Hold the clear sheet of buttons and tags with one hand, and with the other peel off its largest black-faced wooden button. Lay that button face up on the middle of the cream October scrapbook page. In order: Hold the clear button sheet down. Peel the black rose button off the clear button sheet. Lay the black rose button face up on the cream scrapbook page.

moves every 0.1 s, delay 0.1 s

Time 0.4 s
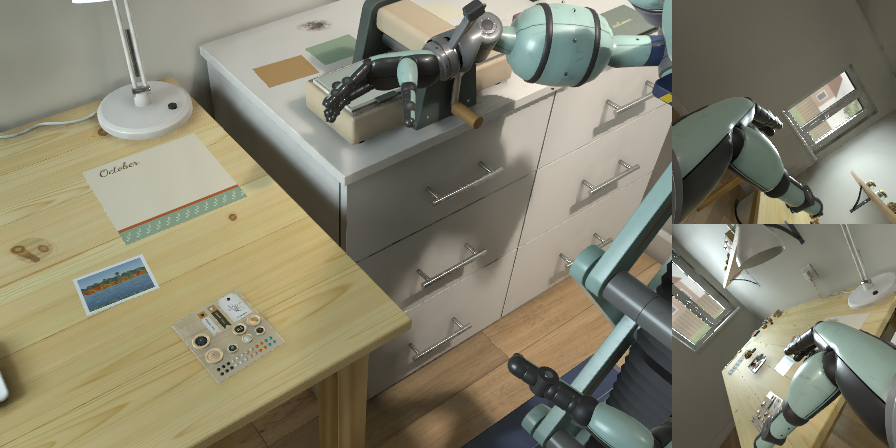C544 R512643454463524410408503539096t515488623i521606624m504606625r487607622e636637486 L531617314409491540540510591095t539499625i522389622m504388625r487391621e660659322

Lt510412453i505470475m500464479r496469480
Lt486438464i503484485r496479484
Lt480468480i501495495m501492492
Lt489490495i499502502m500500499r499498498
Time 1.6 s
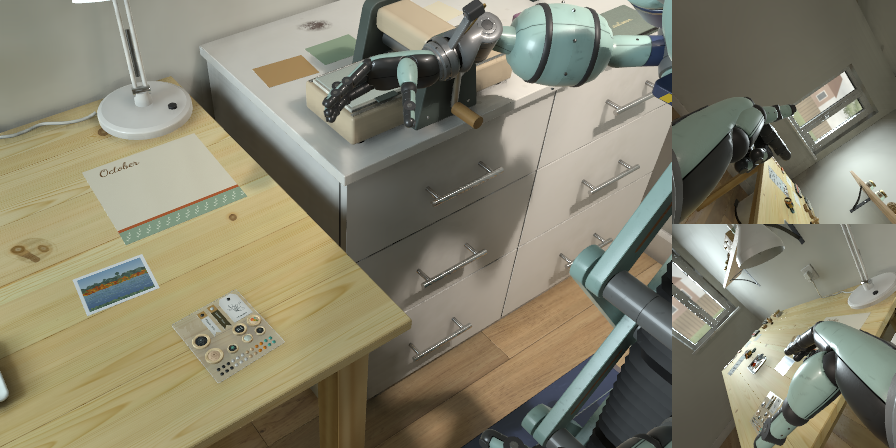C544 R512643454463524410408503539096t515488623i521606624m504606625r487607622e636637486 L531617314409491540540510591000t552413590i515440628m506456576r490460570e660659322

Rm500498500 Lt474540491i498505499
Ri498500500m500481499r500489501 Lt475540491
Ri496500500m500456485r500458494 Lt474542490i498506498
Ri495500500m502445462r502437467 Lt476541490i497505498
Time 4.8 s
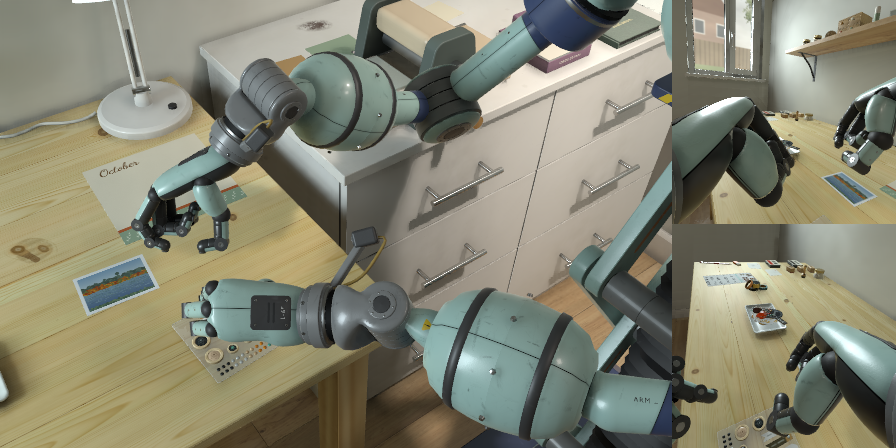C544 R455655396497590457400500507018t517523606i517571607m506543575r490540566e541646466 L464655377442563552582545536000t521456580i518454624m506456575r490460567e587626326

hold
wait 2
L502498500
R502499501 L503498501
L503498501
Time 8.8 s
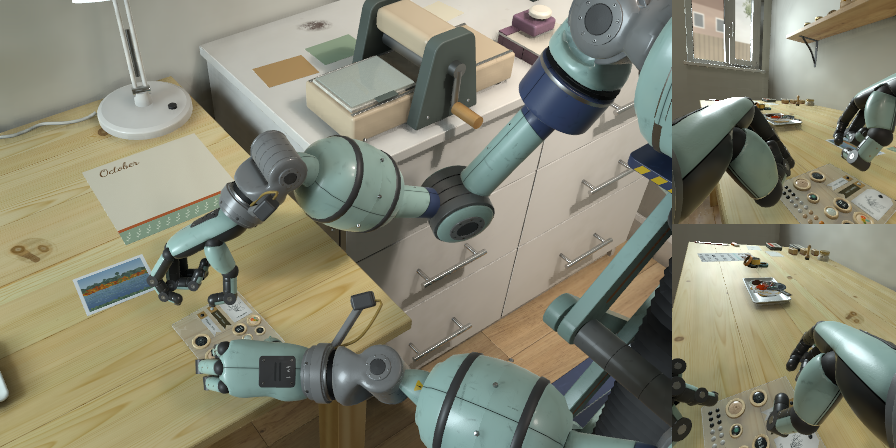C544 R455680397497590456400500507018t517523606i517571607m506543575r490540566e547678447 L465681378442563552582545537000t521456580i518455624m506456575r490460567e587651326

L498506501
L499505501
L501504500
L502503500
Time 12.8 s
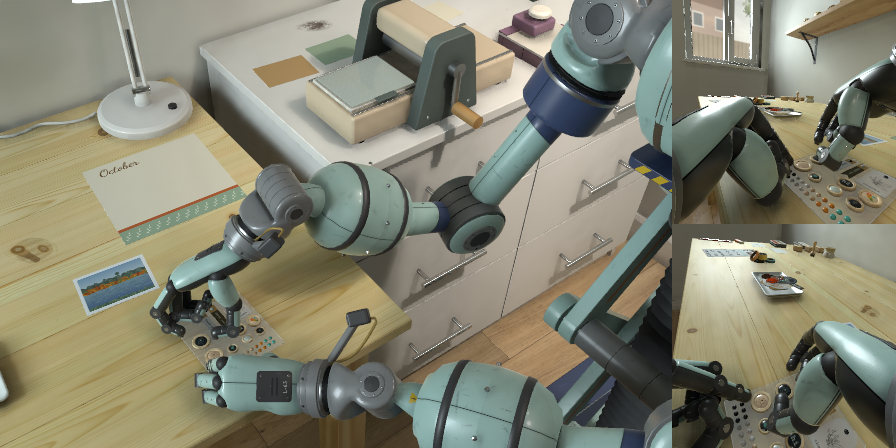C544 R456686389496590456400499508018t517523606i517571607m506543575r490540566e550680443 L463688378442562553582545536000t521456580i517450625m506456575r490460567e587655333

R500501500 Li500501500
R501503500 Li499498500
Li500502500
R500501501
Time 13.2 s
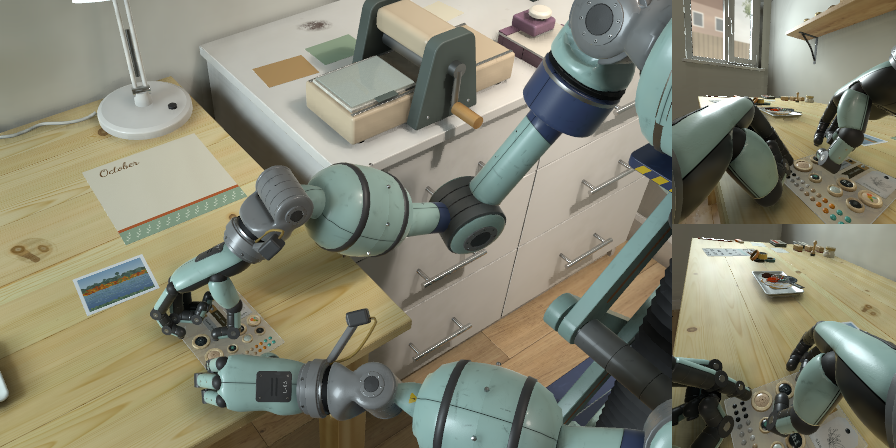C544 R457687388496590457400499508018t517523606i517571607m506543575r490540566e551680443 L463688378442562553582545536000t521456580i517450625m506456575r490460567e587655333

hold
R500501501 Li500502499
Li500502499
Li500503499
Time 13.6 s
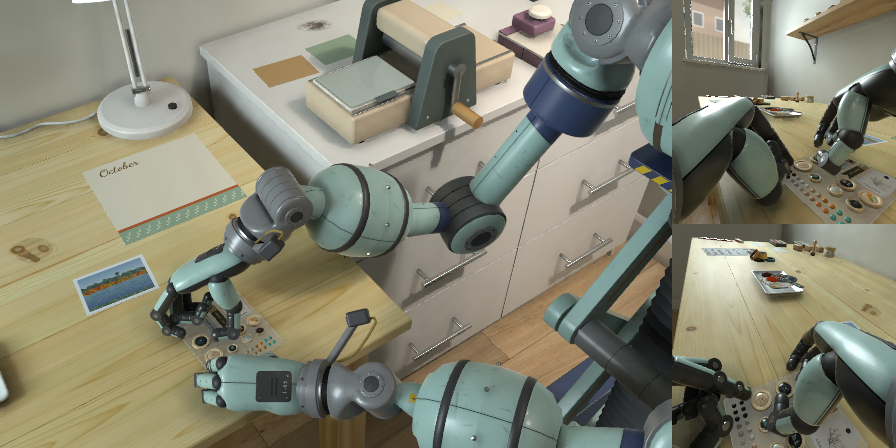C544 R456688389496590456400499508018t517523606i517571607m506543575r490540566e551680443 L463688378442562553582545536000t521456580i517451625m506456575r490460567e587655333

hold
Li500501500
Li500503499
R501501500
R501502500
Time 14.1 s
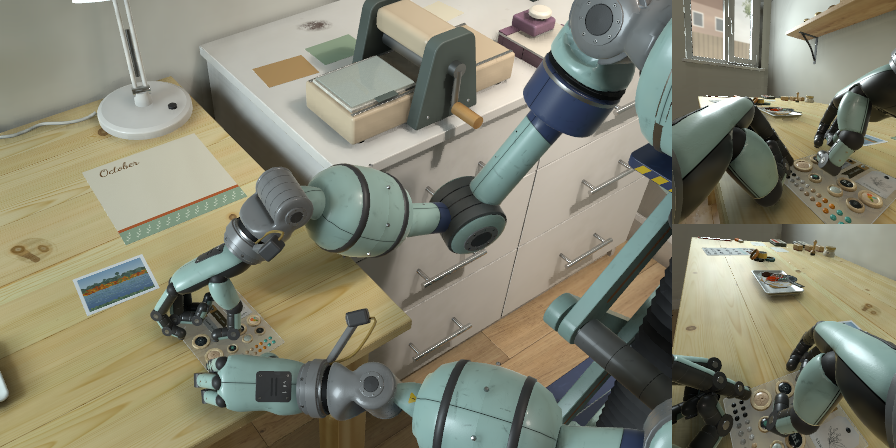C544 R456688389496590456400499508018t517523606i517571607m506543575r490540566e551680443 L463688378442562553582545536000t521456580i517451625m506456575r490460567e587655333

R500503501 Li500503499
R500502501 Li500504499
R500502501
hold
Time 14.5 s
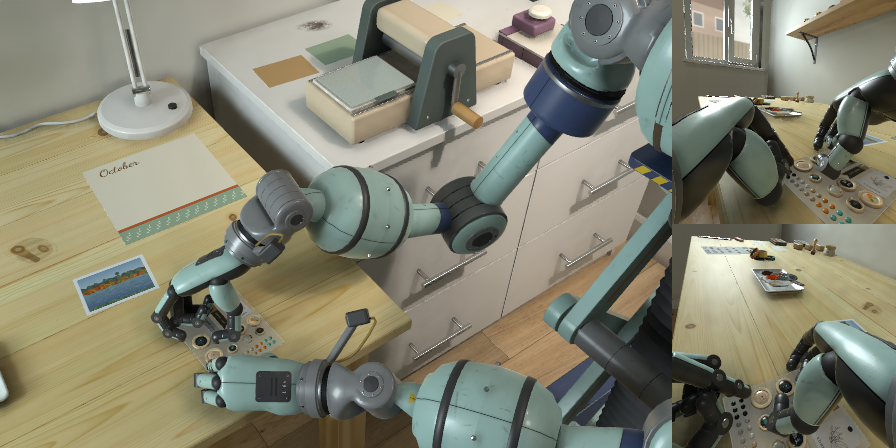C544 R456689389496590456400499508018t517523606i517571607m506543575r490540566e551680443 L463688378442562553582545536000t521456580i517451625m506456575r490460567e587655334

hold
R501500500
hold
Li501504498
Rt501501500i500499500
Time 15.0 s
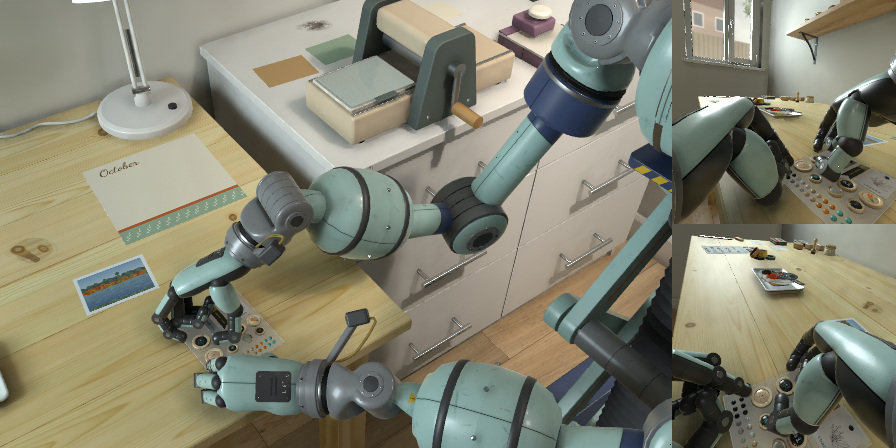C544 R457689389496590456400499508018t517523606i517571607m506543575r490540566e551680443 L463688378442562553582545536000t521456580i517451625m506456575r490460567e587655334

Rt501504500i500496500 Li501506498
Rt501505500i501495500 Li500501500
Ri500495500 Li500502499
Ri500495500 Li500505498
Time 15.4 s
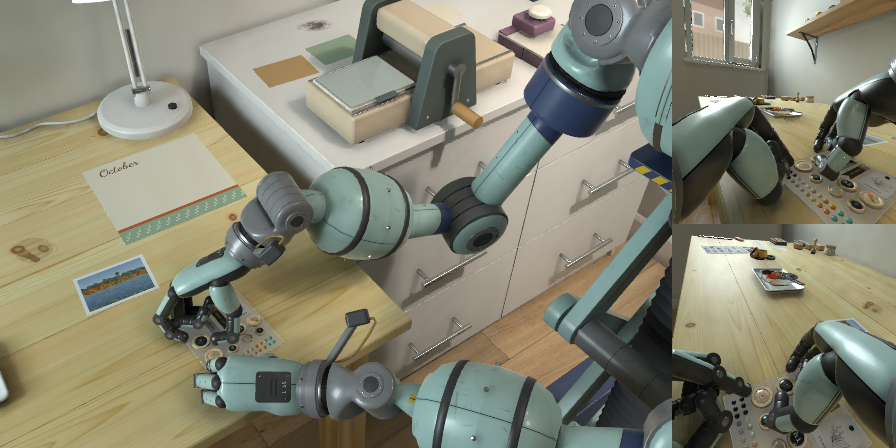C544 R457689388496590456400499508014t517526606i517568607m506543575r490540566e551680443 L463688378442562553582545536000t521456580i517452625m506456575r490460567e587655333

Rt500501500i500495500
Rt499497500i500495500 Li500503499
Ri500495500
Rt500501499i500498499m500500499r500500499
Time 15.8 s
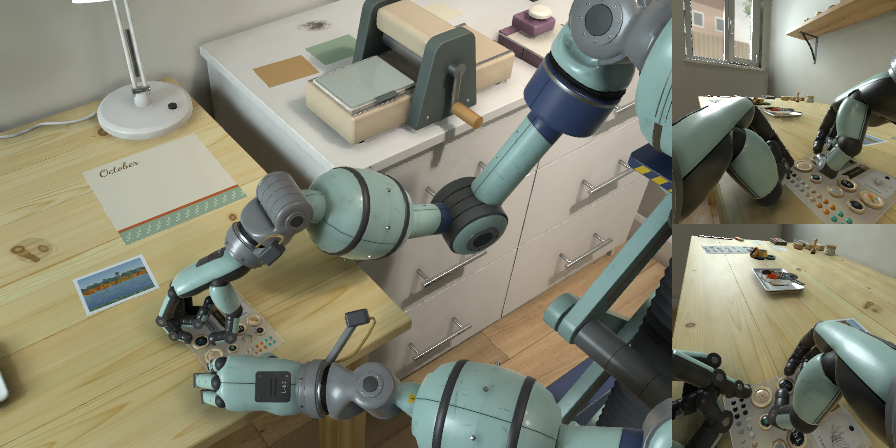C544 R457689389496590456400499508010t517528606i518563608m506543575r490540566e551680443 L463688378442562553582545536000t521456580i517453624m506456575r490460567e587655334

Rt501506498i501496497m500500497r500500498 Li500503499
Rt501509498i501494496r500500497
Ri501493496m500500497r500500497
R500500501t500508497i502491496m500500497r500500497
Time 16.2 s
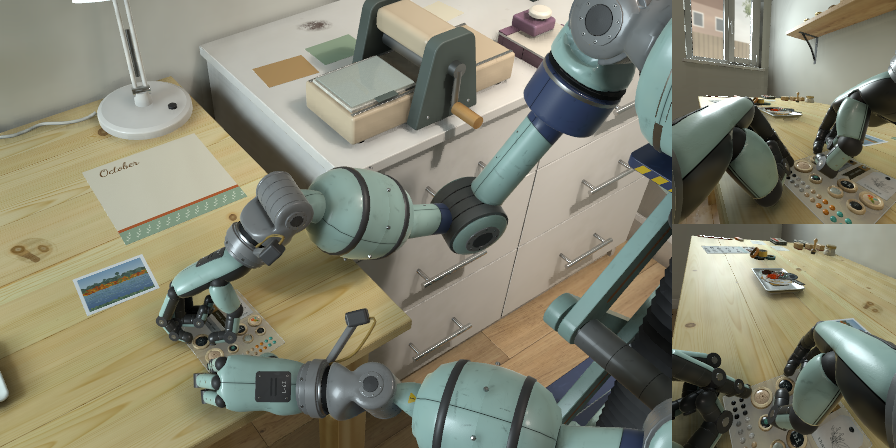C544 R457689388496590456400499508010t518528606i518563608m506543572r490540565e551680443 L463688378442562553582545536000t521456580i517452624m506456575r490460567e587655334

R500501501m500500497r500500497
Rm500500497r500500497
hold
Ri501491496m500500497r500501497
hold
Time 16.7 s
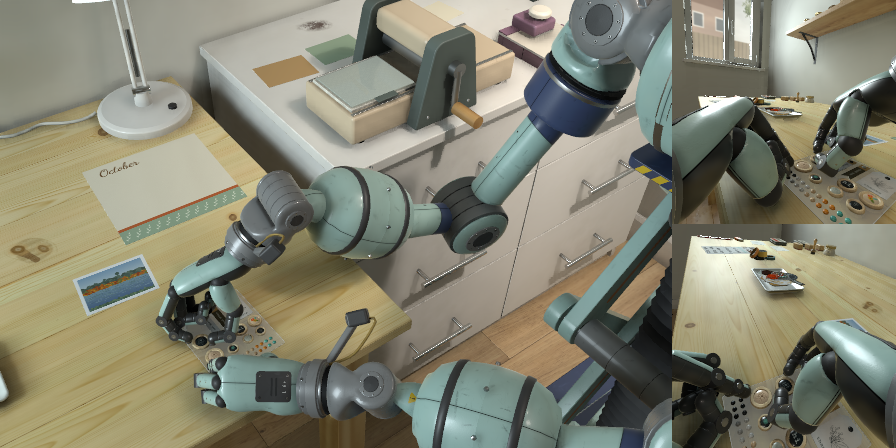C544 R457689389496590456400499508009t518529607i519563608m506543568r490540560e551680443 L463688378442562553582545536000t521456580i517452625m506456575r490460567e587655334

Rm500500497r500501498
hold
R500500500m500501498r500501498
R500498500
R500494500
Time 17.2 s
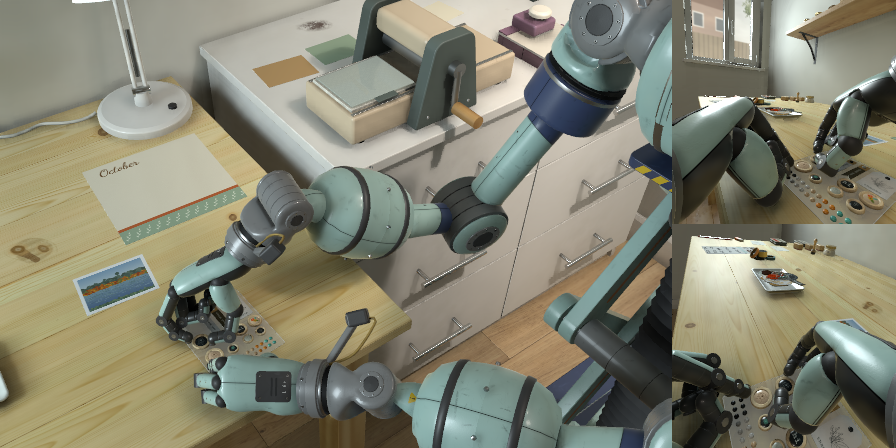C544 R457689389496590456400499508009t518529607i518563608m506544564r490541557e551680443 L463688378442562553582545536000t521456580i517452625m506456575r490460567e587655334

R500491500
R501489501
R501489501
R500492501
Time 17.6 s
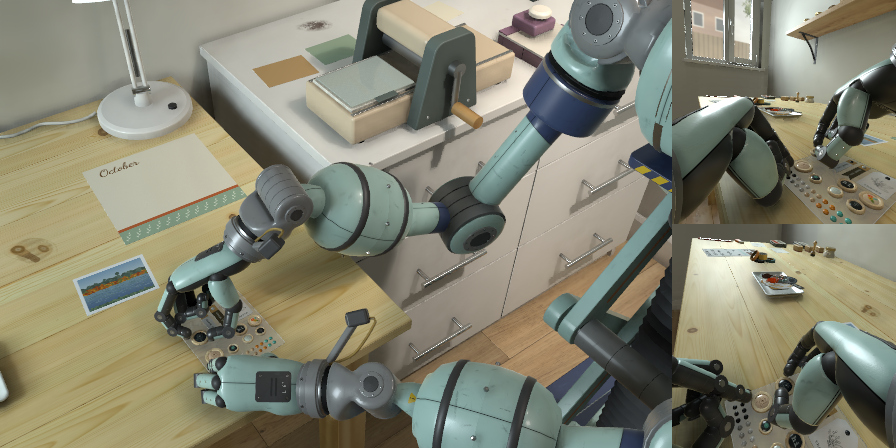C544 R457686388496590456400499508010t518529607i518563608m506544563r490542556e550680443 L463688378442562553582545536000t521456580i517452624m506456575r490460567e587655334

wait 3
Li500503499
hold
R500500501
hold
hold
R498497507500504500500 L502499499
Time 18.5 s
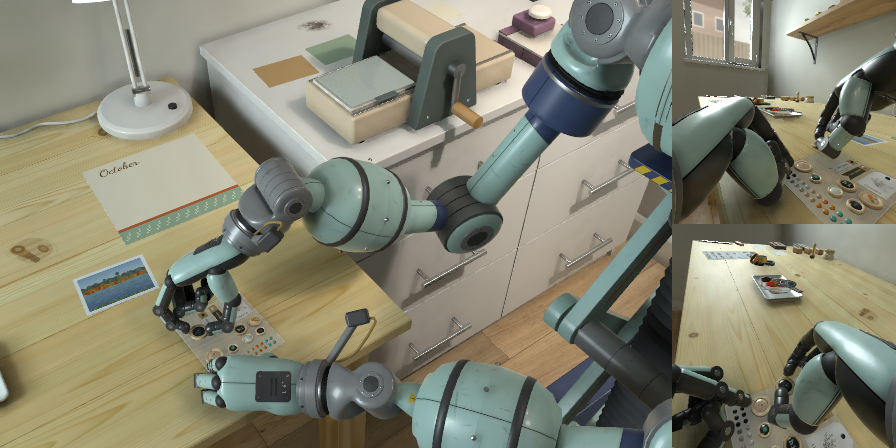C544 R456684389496590456400499508010t518529607i518563608m506544563r490542556e549679442 L463688378442562553582545536000t521456580i517452625m506456575r490460567e587655334

R496494515500509500500 L502496499
R494492522499513500500 L502493500e493490499
R492492528499515500500t499508495m500501499r500501500 L502490500e492488497
R491492532500517500500 L503486499501499500500i500499500e493487493
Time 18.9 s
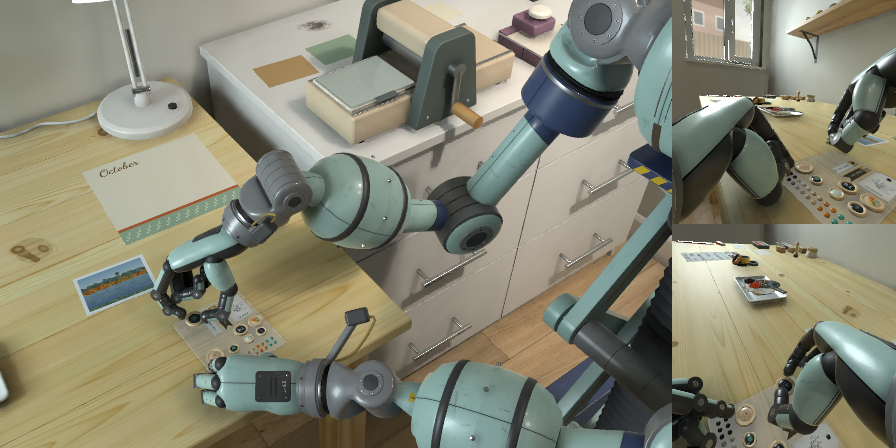C544 R454682394491590457402500520010t518529607i518563608m506544563r490542556e550679442 L463687378442563552582544537000t521456580i518454624m506456575r490460567e587653332

R491493534500519500500 L505485498502499499500i500498501e494487489
R491494533500519500500 L507485496502499499500e495486486
R490496533500519500500 L509486495502499499500e497486485
R490496534500519500500 L510487493502499499500e499489486
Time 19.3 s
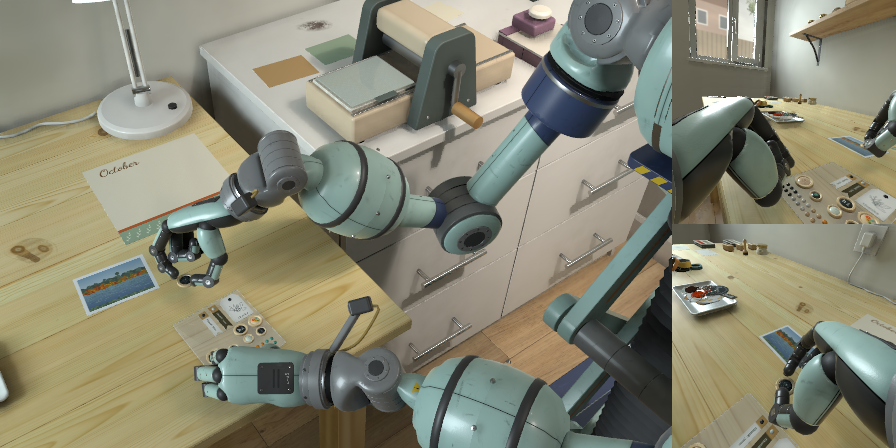C544 R449680409480590460411500545010t517529607i518563609m506545563r490543556e549679442 L464682377442562553582543539000t521456580i518454624m506456575r490460567e586649325

R490496534500519500500 L511488492502499499500e501493487
R490497535501520500500 L511489492502499500500e503496488
R490498534501519500500 L511490492501498500500e504500490
R490499534500519500500 L512491491501498499500e505501490
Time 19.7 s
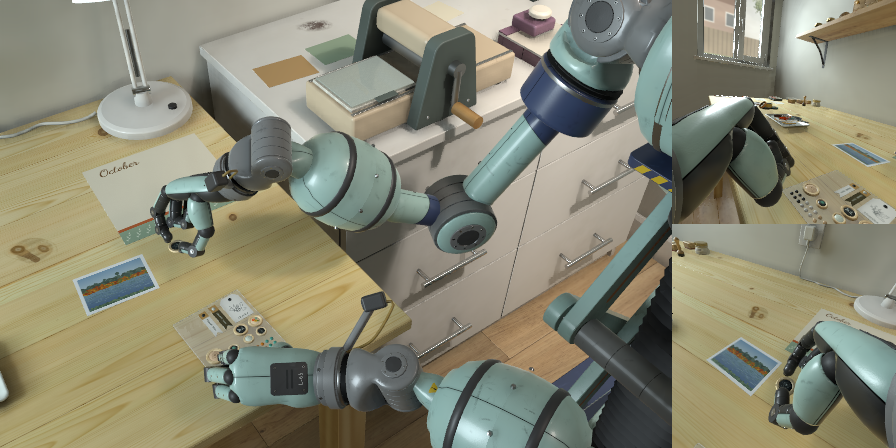C544 R444678424470590468428500569010t517529607i518563609m506545563r490543556e547678441 L468676373442561554581541542000t521456580i518453624m506456575r490460567e587646316

R490499534500519500500 L513491492502499499500e506499489
R490499534500519500500 L512491491502499500500
R490499534500519500500 L512493490502499500500
R490501534500519500500 L513494490502499499500
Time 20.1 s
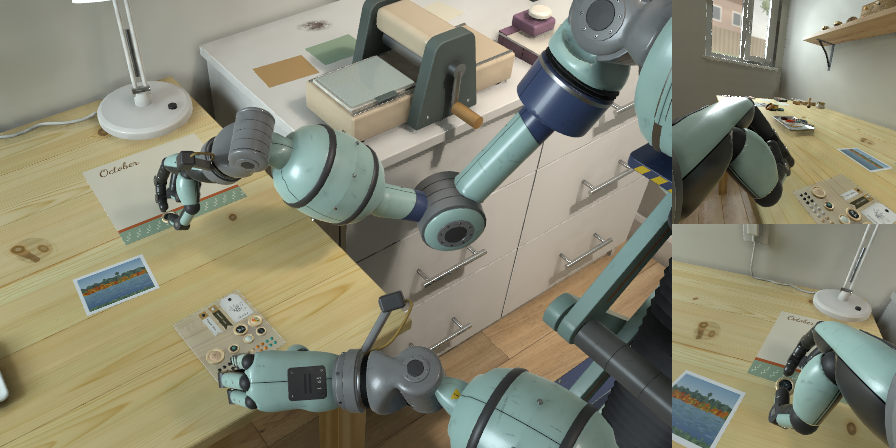C544 R439678439462590478450501587010t517529607i518563609m506545563r490543556e543675441 L473673369441560553580539545000t521456580i518453624m506456575r490460567e591646310

R489502534500519500500 L513493491502499499500
R490503534500519500500 L512493491
R490503534501520500500 L513494491501499500500
R490505533501520500500e478482502 L513495490502499499500
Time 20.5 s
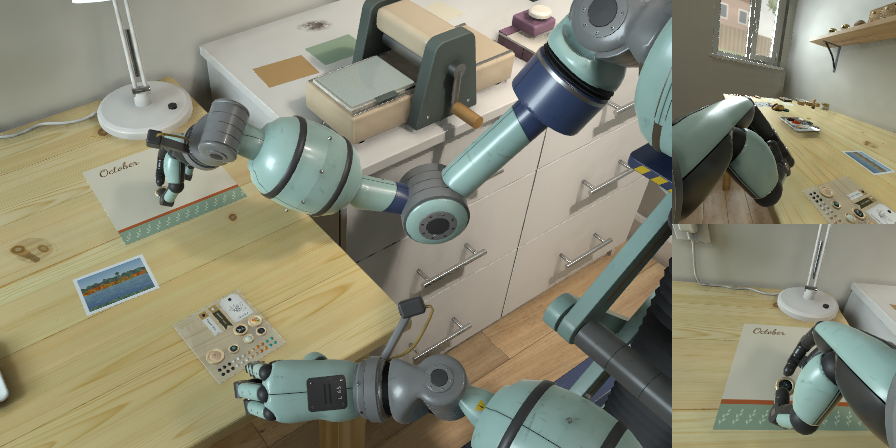C544 R434680454458590489477501597010t517529607i518563609m506545563r490543556e537671440 L478670364440559554580537547000t521456580i518453624m506456575r490460567e595646304

R490508531500519500500 L513496490502499499500
R491511528500517501500 L511495491502499500500e505496491
R493512523500514501500 L510496493502499500500
R497511515500511500500 L508497494
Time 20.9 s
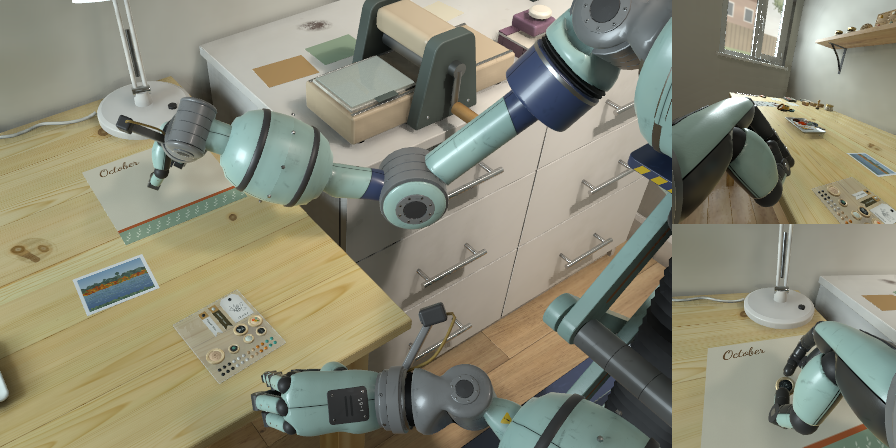C544 R429684468457590502506500600010t517529607i518563609m506545563r490543556e529665442 L483668360440558555579535550000t521456580i518453624m506456575r490460567e600646299

R500510507500508500500 L506498497
R501506502
L502499501
R502499501
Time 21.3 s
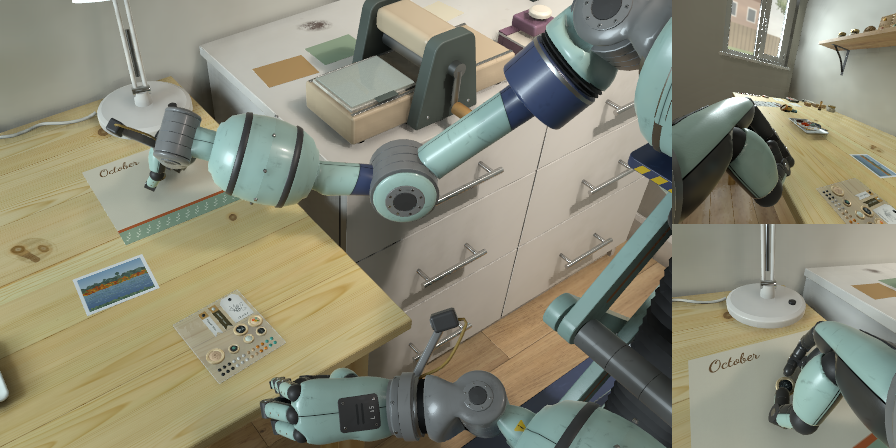C544 R428688472457590507518500598010t517529607i518563609m506545563r490543556e527662442 L485668357440558555579535551000t521456580i518453624m506456575r490460567e602645296

L502499501
hold
hold
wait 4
R502501500
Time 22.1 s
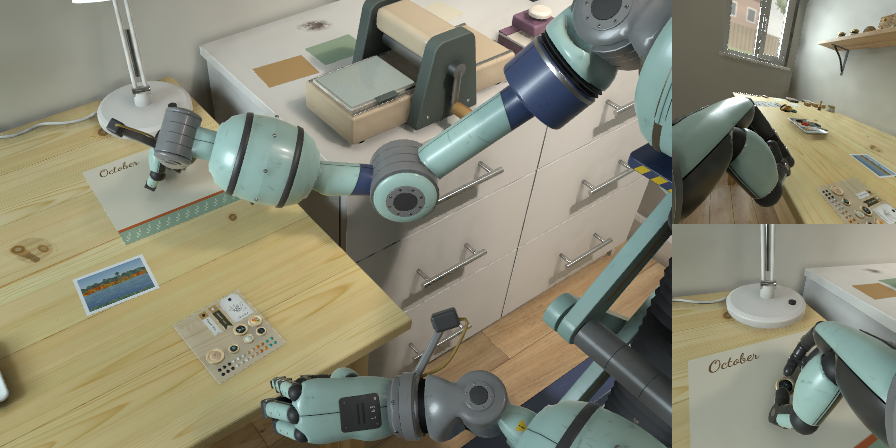C544 R428688472457590507517500598010t517529607i518563609m506545563r490543556e527662442 L485668358440558555579535550000t521456580i518453624m506456575r490460567e602645296

R502502500
R501503501
R501502501
R502501501
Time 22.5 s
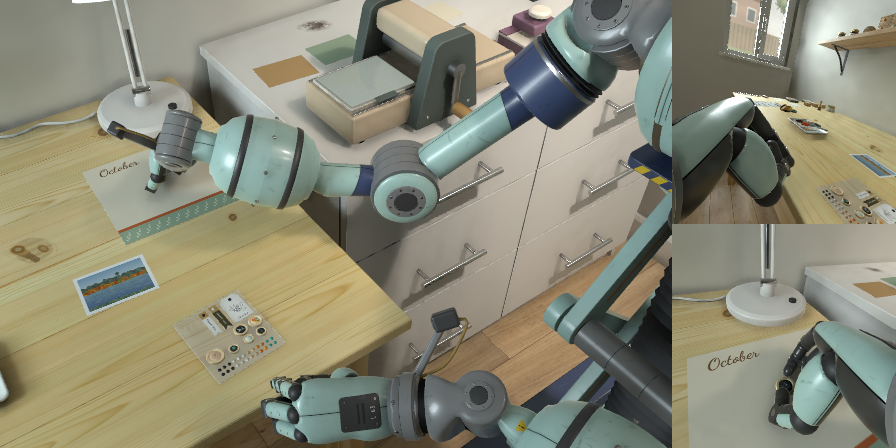C544 R428689472457590507517500598010t517529607i518563609m506545563r490543556e527662442 L485668358440558555579535550000t521456580i518453624m506456575r490460567e602645296

R502501500
R502501500
R501502500
R502499501
hold
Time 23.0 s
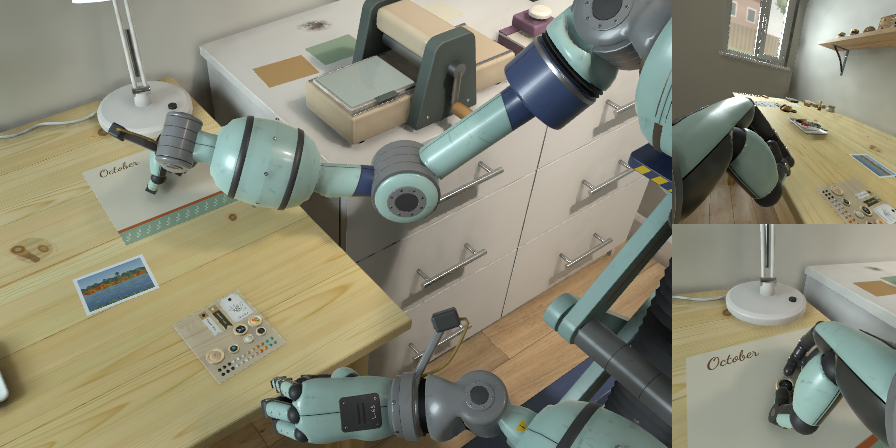C544 R428690472457590507517500598010t517530607i518563609m506545563r490543556e527663442 L485667358440558555579535550000t521456580i518453624m506456575r490460567e602645296

R501499500
R501499500
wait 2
Rt499506497i501492497
Rt500503499i501497499
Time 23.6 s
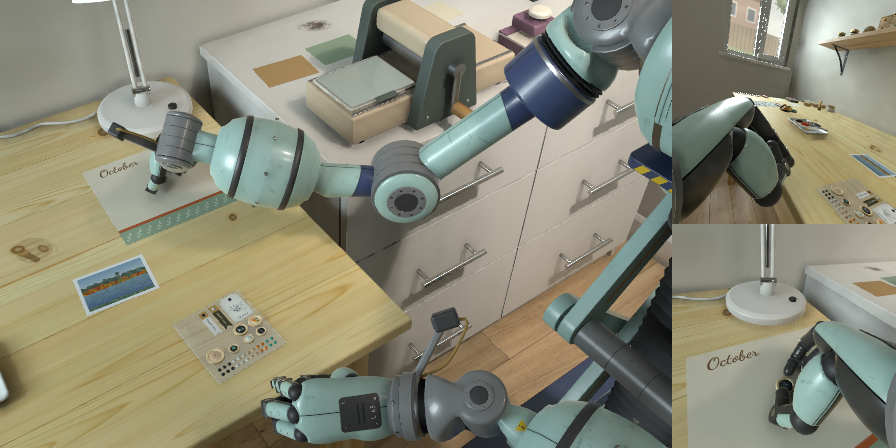C544 R428690472457590507517500598010t517530607i518563609m506545563r490543556e527663442 L485668358440558555579535550000t521456580i518453624m506456575r490460567e602645296

Rt500499500i500501500
hold
Rt500498500
Rt500497500i499504500m500499503r500499502
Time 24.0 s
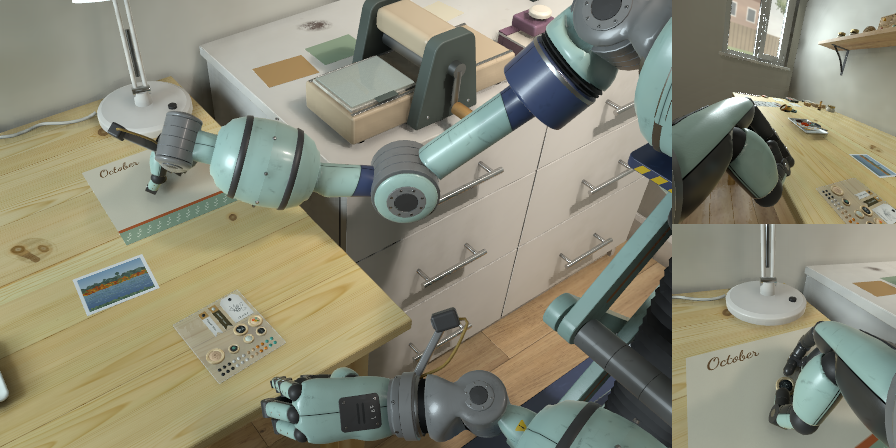C544 R428690472457590507517500598011t517529607i518564609m506545563r490543556e527663442 L485668358440558555579535550000t521456580i518453624m506456575r490460567e602645296

Rt500494500i499506499m500499506r500499505
Rt499493500i499507499r500499505
Rt499496500m500500506r500499506
Rt500499500m500500505r500499505
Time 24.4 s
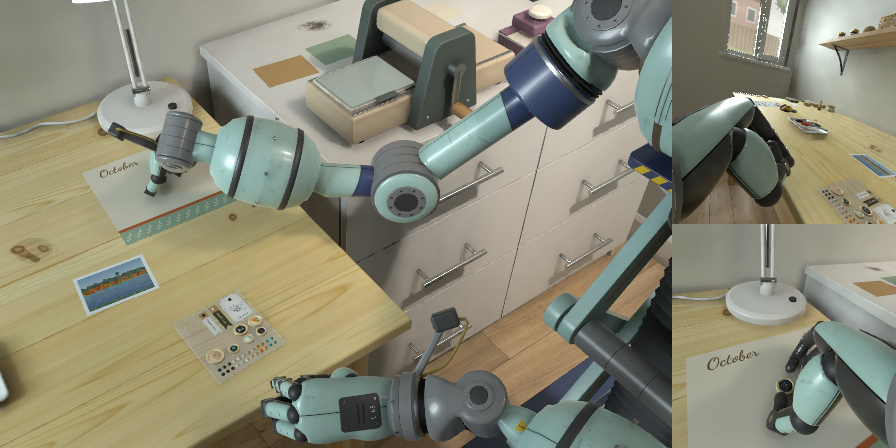C544 R428690472457590507517500598019t517523607i517570608m506544568r490542560e527663442 L485668358440558555579535550000t521456580i518453624m506456575r490460567e602645296

Rm500499505r500499504
R501497500
R502494500
R502490501r500500501
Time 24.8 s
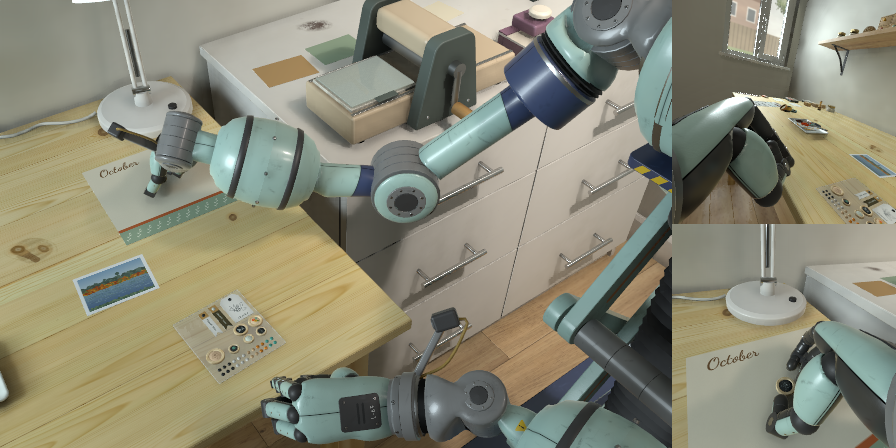C544 R428689472457590507517500598021t517522607i517572608m506543573r490540565e527662442 L485668358440558555579535550000t521456580i518453624m506456575r490460567e602645296

R503487500
R507480499500501503500
R512475498501500506500
R520472497502500510500
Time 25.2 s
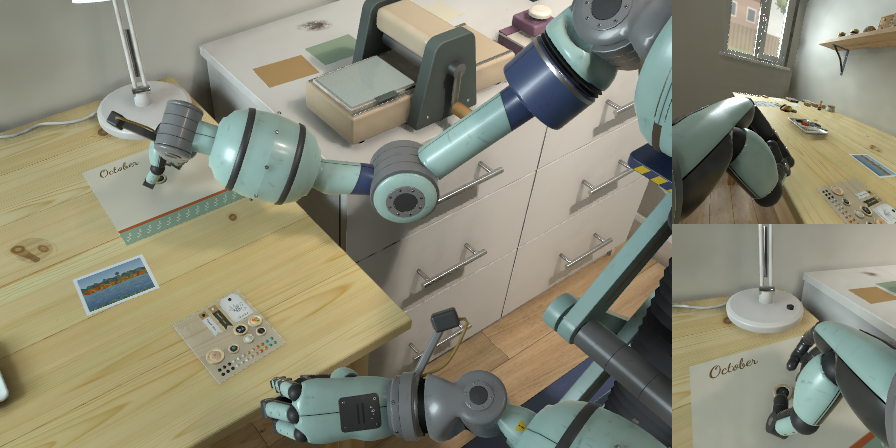C544 R429684472455589508518500598020t517522607i517572608m506543574r490540566e527663442 L485668358440558555579535550000t521456580i518453624m506456575r490460567e602645296

R528471495502500513500
R534473494503500515500
R536476494503500515500
R534480494502500514500
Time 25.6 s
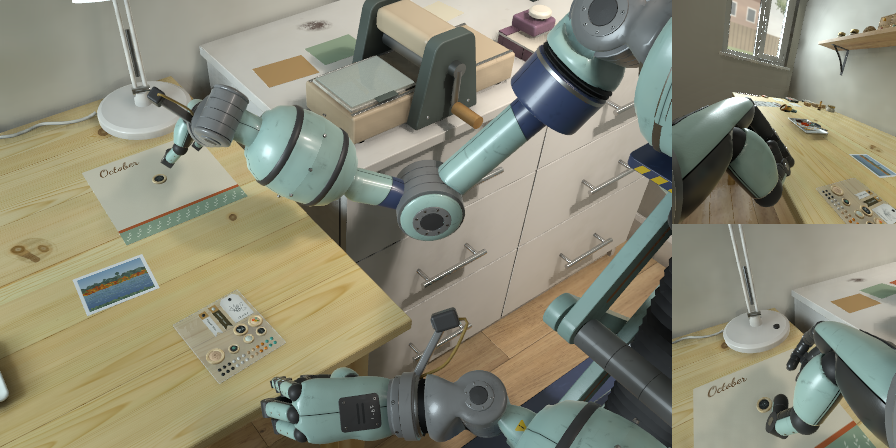C544 R439671470440579511518500598020t517522607i517572608m506543574r490540566e538672441 L485668358440558555579535550000t521456580i518453624m506456575r490460567e602645296

R531484495502501512500e524514505
R525488496502501509500e517510515
R518492498501500506500e510506512
R510497499500500503500e504502503
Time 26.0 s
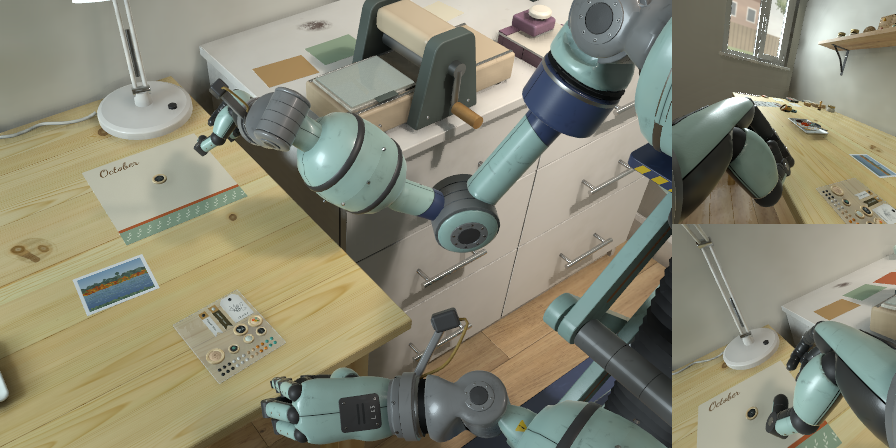C544 R452663468427566514518500598020t517522607i517572608m506543574r490540566e550680444 L485668358440558555579535550000t521456580i518453624m506456575r490460567e602645296

R504499499500500501500
R501499500 L501499500
hold
hold
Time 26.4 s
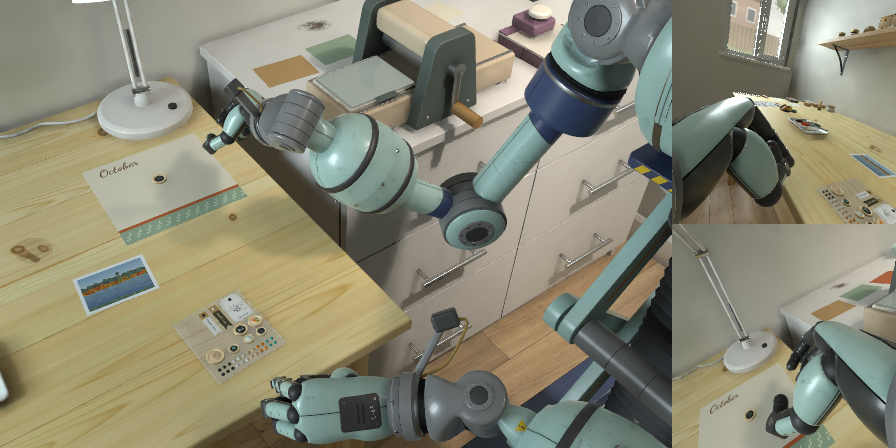C544 R454662467425564514518500598020t517522607i517572608m506543574r490540566e553681446 L485668358440558555579535550000t521456580i518453624m506456575r490460567e602645296

hold
hold
hold
hold
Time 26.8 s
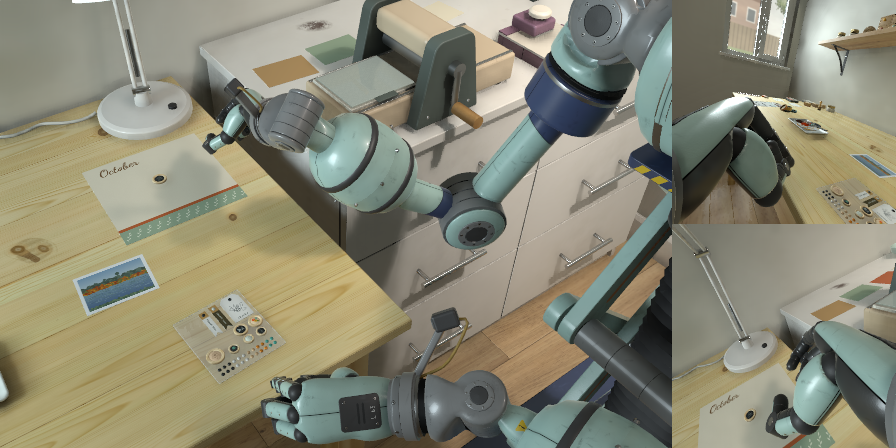C544 R454662467425564514518500598020t517522607i517572608m506543574r490540566e552681446 L485667358440558555579535550000t521456580i518453624m506456575r490460567e602645296

hold
hold
hold
hold
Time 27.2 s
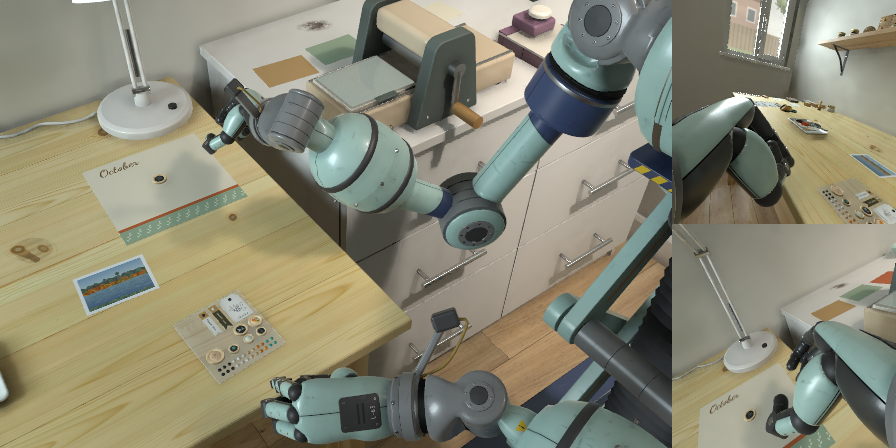C544 R454662467425564514518500598020t517522607i517572608m506543574r490540566e552681446 L485668358440558555579535550000t521456580i518453624m506456575r490460567e602645296

done
